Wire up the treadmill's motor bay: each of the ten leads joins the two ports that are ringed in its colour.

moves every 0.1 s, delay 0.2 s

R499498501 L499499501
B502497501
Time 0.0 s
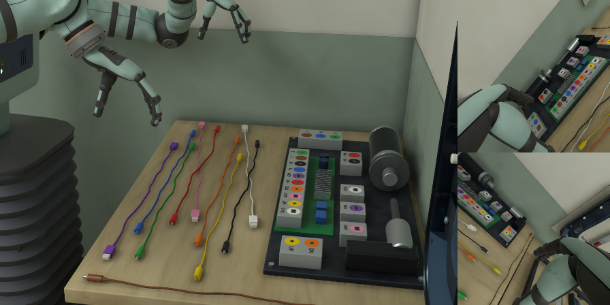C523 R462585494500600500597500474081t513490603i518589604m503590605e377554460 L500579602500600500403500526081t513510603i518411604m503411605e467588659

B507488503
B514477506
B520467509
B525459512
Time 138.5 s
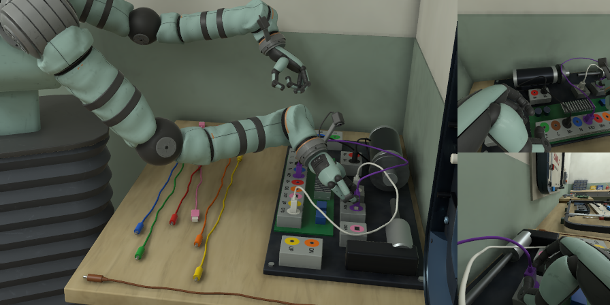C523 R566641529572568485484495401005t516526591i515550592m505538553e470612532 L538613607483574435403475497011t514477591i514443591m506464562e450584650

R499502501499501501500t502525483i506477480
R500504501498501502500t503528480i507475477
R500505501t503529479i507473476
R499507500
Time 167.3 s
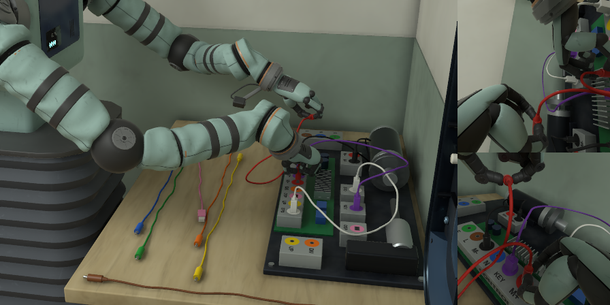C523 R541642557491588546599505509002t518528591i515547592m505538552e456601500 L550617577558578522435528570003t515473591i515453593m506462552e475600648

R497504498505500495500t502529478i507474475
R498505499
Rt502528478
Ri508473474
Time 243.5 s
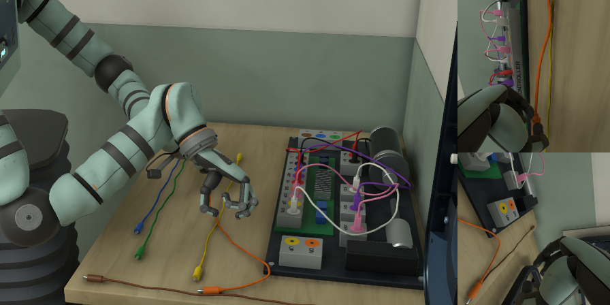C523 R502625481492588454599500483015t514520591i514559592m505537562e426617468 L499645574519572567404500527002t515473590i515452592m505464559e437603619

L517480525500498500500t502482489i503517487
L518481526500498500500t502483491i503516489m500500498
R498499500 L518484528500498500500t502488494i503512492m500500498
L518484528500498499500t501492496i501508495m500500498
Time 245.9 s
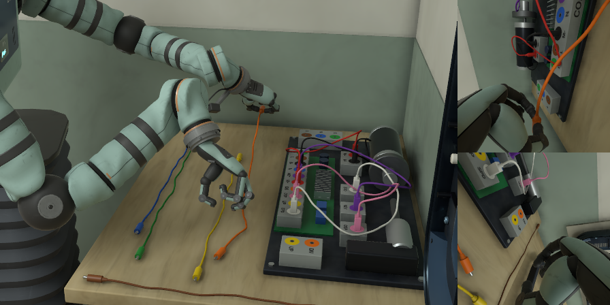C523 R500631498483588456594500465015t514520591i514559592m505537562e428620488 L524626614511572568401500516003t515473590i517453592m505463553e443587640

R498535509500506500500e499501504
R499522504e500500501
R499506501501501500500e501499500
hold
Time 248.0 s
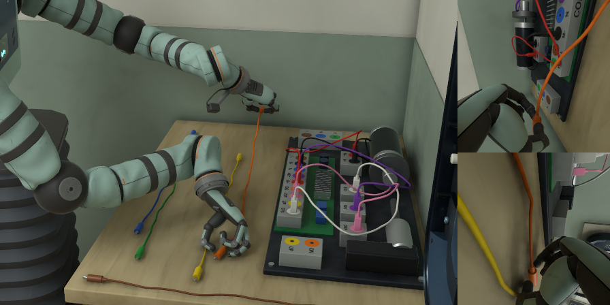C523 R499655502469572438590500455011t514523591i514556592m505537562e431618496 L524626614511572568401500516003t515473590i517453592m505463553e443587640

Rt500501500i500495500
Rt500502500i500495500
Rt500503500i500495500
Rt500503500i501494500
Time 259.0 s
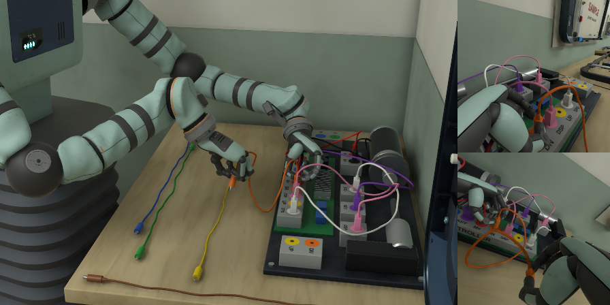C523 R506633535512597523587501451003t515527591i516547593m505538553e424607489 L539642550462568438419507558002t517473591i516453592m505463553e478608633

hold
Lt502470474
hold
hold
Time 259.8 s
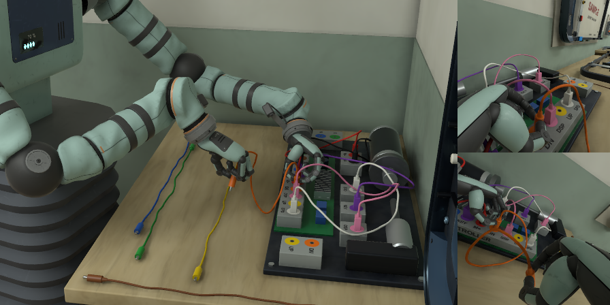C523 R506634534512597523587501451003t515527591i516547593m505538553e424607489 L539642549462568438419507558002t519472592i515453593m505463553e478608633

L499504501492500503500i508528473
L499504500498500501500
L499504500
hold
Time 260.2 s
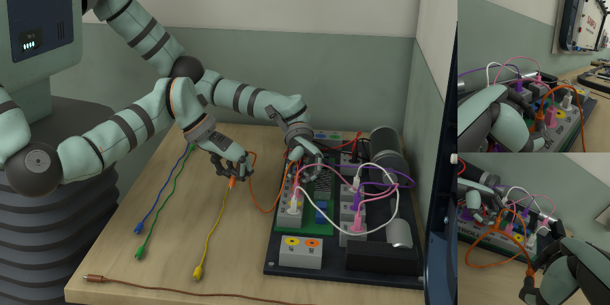C523 R506633534512597523587501451003t515527591i516547593m505538553e424607489 L539642550458560432419510558001t519472592i515453593m505463553e478609631

hold
L499501500t501472477i507526476
L498499500501500500500t499482488i504516488m500501504
L498498500t496497497i500500497m500500505
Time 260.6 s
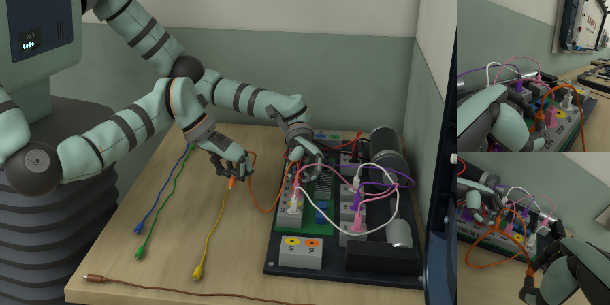C523 R506634534512597523587501451003t515527591i516547593m505538553e424607489 L539642550458560432419509558001t519472592i515453593m505463553e478609631

L498498500501501499500t496503499i499494499m500500508
L498496500506500496500t495504499i499493499m500500506
L498494499512499493500i499493500
L498493499514499492500t498503500i500497500
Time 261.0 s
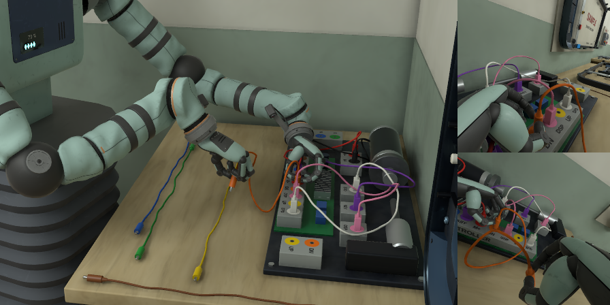C523 R507634534512597523587501451003t515527591i516547593m505538553e424607489 L539642550460565435419508559005t515473590i515448591m505463560e478608633

L498493499515500492500t500501500i500500501m500500501
L497493499515500492500t500499500i500502500
L497493498515499491500t501499500
L497494498515499492500
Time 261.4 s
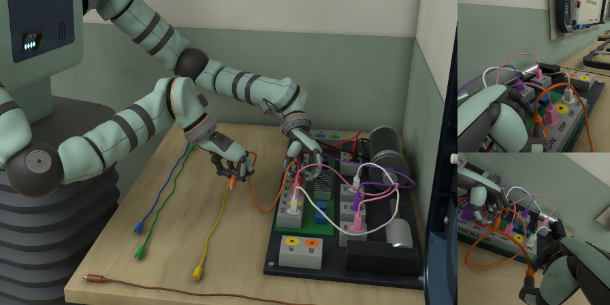C523 R506634534512597523587501451003t515527591i516547593m505538553e424607489 L539641550469582452420505559008t514476590i515446592m505464562e481604636

L497494498515499492500
L498494498516499492500
L498495498515499492500
L498496498509500495500
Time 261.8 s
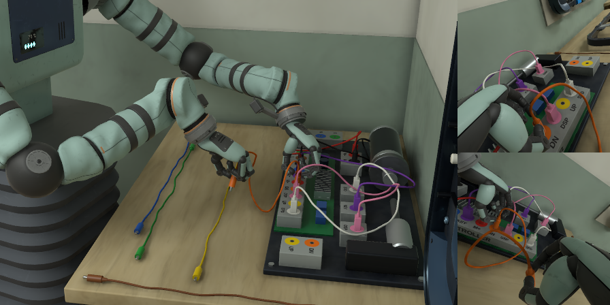C523 R506634534512597523587501451003t515527591i516547593m505538553e424607489 L539639550481594472419501558007t515475590i515446592m505464562e485601636

L498497499
hold
hold
L500499500499500500500t500499500i500503500
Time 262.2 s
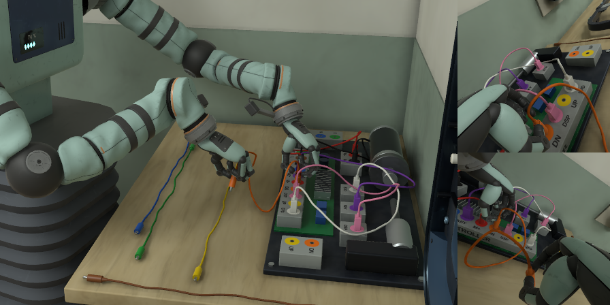C523 R506634534512597523587501451003t515527591i516547593m505538553e424607489 L539639550485597480419500558007t515475590i515446592m505464562e486600634

L500499499t500496500i501505500
hold
Rt503519488 L499498499
Lt500498500
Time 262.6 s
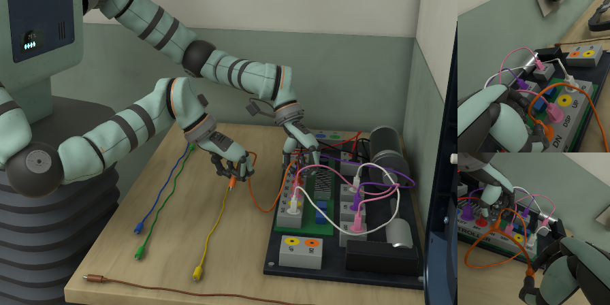C523 R506634534512597523587501451003t515527591i516547593m505538553e424607489 L539639550485597479419500558003t515472590i515450592m505464562e486600634

Lt500502500
Lt501496497i501506497m500500499
Lt500499500i500501500m500500501
Lt500496498i500503498m500500499
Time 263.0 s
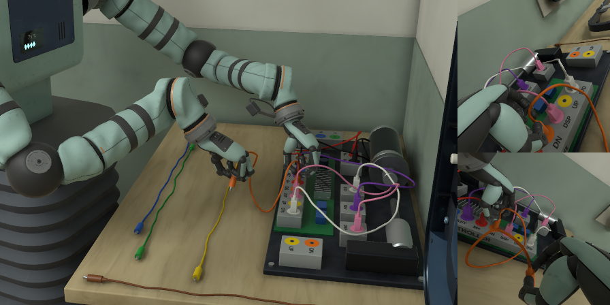C523 R506634534512597523587501451003t515527591i516547592m505538553e424607489 L539639549485597479419500558001t515471590i516452591m505464562e486600634

Lt501491497i501507497m500500497
Lt501492497m500500497
L499500500t501493497i501506497m500500497
L498501500t501494497i501506497m500500497
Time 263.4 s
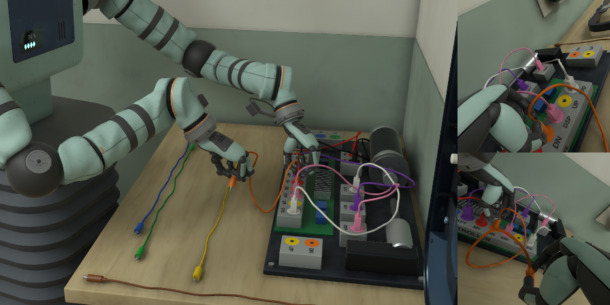C523 R506634534512597523587501451003t515527591i516547592m505538553e424607489 L539639549485597479419500558000t515469590i516454591m505463560e486600634

L498502501t500495498i500504498
L498503501t500497499i500503499m500500497
L498505501i500502499
L498506501t500498500i500502500
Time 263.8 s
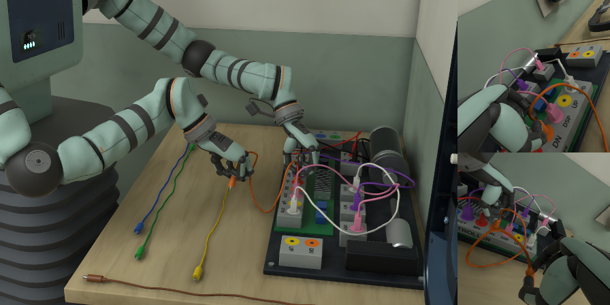C523 R506634534512597523587501451003t515527591i516547592m505538553e424607489 L539639550485597479419500558000t515469590i516454591m505463557e485600634

L499507500i500502500m500500501
L499509500t500498500i501503499
L499510501t500497500i501504499
L499511501t500495499i501506498m500499498
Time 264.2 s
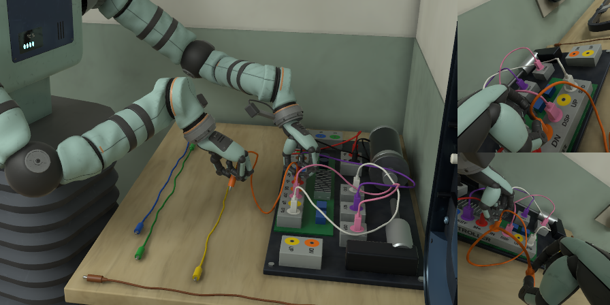C523 R506633534512597523587501451003t515527591i516547592m505538553e424606489 L539640550486597478419501559000t515469589i516453591m505463556e485600634

Lt500492498i501508497
Lt501489496i502511495
Lm500500498
hold
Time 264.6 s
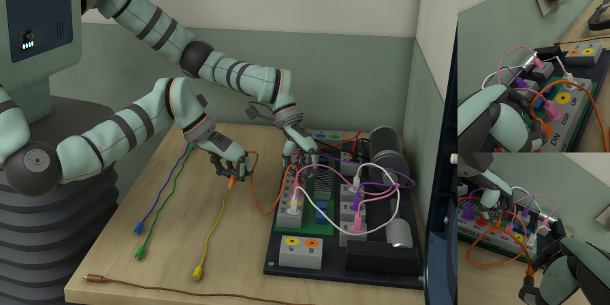C523 R506634534512597523587501451003t515527591i516547592m505538553e424606489 L539641550485597478419501558000t515469589i516453591m505462555e485601634

Lt501489496
hold
L498506500t501492497i502508496
L498502500t500497499i500503499
L499498500500500500500t500501500i500499500
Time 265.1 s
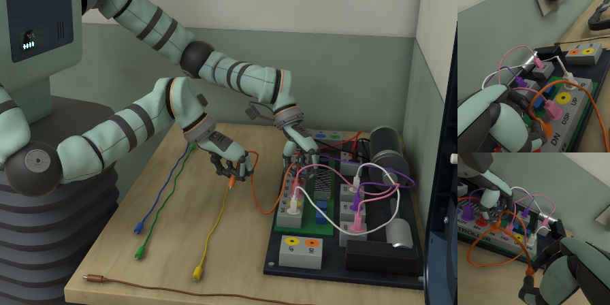C523 R506633534512597523587501451003t515527591i516547592m505538553e424607489 L539641550485597478419501558000t515469589i516453591m505463553e485601634

L499497500t499502500
R499496499501500499500 L499494501t500503500i500497500
R501485495504502496500 L500478504t500503500i499497500
R505473490508503494500 L503460509t500506501i499493500m500501504
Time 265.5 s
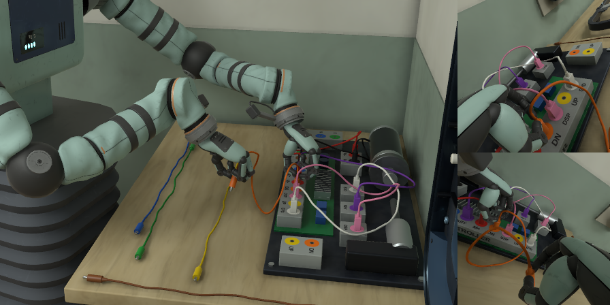C523 R507633534512597523587501451003t515527591i516547592m505538553e424607489 L539640550485597478419501558001t515471589i516452591m505463553e485600635

R512470483510504493500 L505456517t499505501i499493501m500500505
R518471477510504492500 L505462521501500499500m500500505
R521473474509503493500 L502472516504502495500m500500505
R522475473509503494500e505486485 L499481506505505491500t500501501m500500504
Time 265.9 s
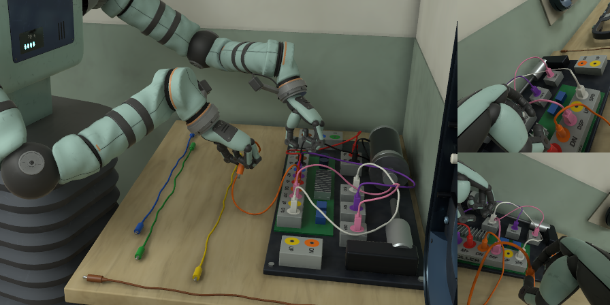C523 R512622528523591535584499446003t515527591i516547592m505538553e423604484 L541623557486597479419501558010t515476590i515445591m505463558e489594641

R523482471509503493500e504487486 L501485487505508489500m500500503
R525489469508503493500 L504487469504511488500m500500502
R526495467509504493500 L508490458503511488500
R526500467509504493500 L509494453503510488500
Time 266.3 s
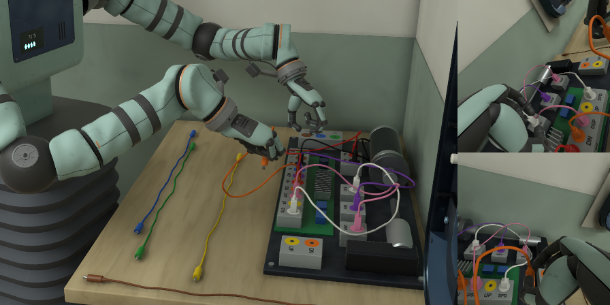C523 R524614516532583545582499443003t515527591i516547592m505538553e425599479 L543617553500599486427509568011t514477591i515444592m505463562e492590638

R524509470509504493500 L510497452503509489500
R521519473509504493500 L510500452502509489500
R517530480508503493500 L509503454502510488500
R512536485506503494500 L508505457503511488500
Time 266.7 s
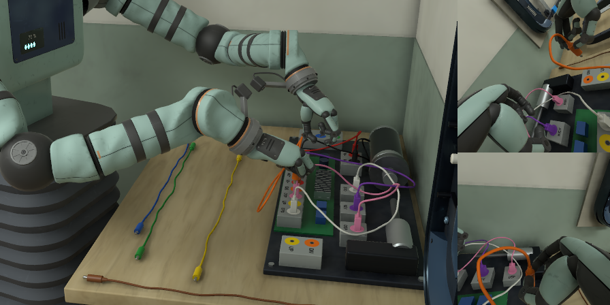C523 R536618503543572554579500438003t515527591i516547592m505538553e426598478 L549616532514598490440517578011t514477591i515444592m505463562e495587619

R507540490503502497500 L506507467503511487500
R504539495 L503509478502510487500
R502524498 L501506489501506492500
hold
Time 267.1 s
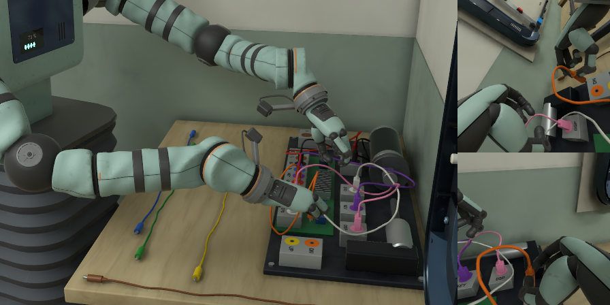C523 R540634497548566558577500436003t515527591i516547592m505538553e427599482 L553620517531595491457522587011t514477591i515444592m505463562e494585606

hold
hold
hold
hold
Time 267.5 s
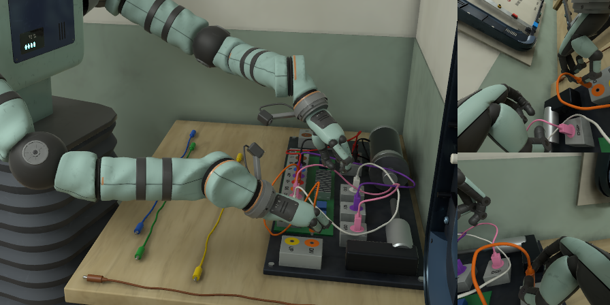C523 R541636497548567557577500436003t515527591i516547592m505538553e428599483 L553620516533594491459523588011t514477591i515444592m505463562e494585605

L499499501
hold
hold
R498498501
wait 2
R499503501497500498500
R499507501494500498500
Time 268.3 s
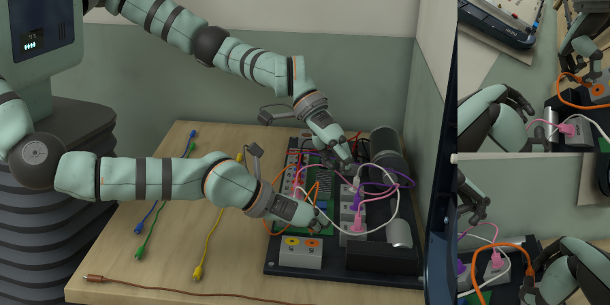C523 R540636497548567557577500436003t515527591i516547592m505538553e428600483 L553620516532594491459523588011t514477591i515444592m505463562e494585605

R499506501495500499500
R499504501498500499500
R499503501
R499501501
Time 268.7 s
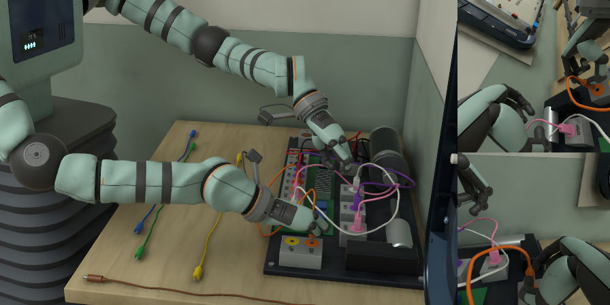C523 R541640497549569553577494436003t515527591i516547592m505538553e428601485 L553620516532594491459523588011t514477591i515444592m505463562e494585605

R499501501
R499501500
hold
hold
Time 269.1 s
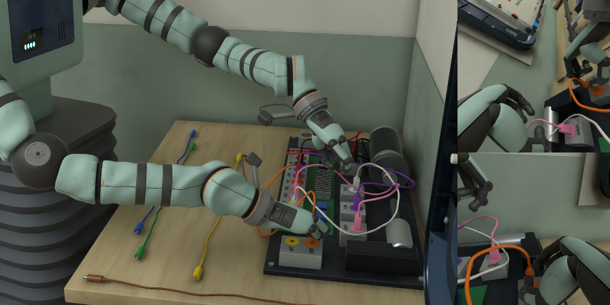C523 R541641497549569553577494436003t516527591i516547592m505538553e428601485 L553620516532594491459523588011t514477591i515444592m505463562e494585605

R499500501
hold
hold
R498502500502500499500t502522485i505480483
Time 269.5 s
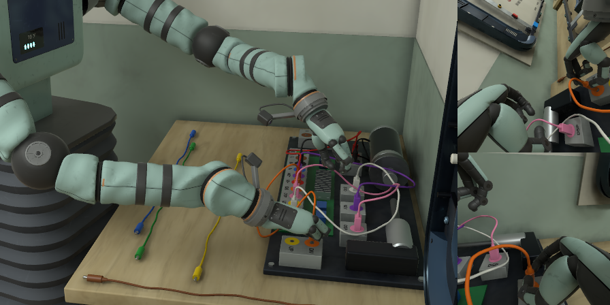C523 R541641497549569553577494436003t516527591i516547592m505538553e428601485 L553620516532594491459523588011t514477591i515444592m505463562e494585605

R498504500504500498500t503528479i506476477
R498504500t503529478i507475476
R499504500t503530476i507474475
R499504501500500500500
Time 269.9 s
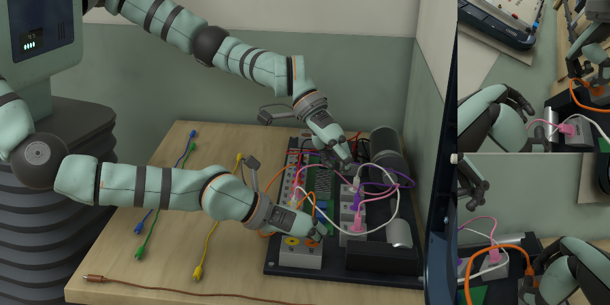C523 R541641497551566556577495436003t516527591i516547592m505538553e428601485 L553620516533594491459523588011t514477591i515444592m505463562e494585605

R499504501
hold
hold
R499501501500500500500t501524483i505478482
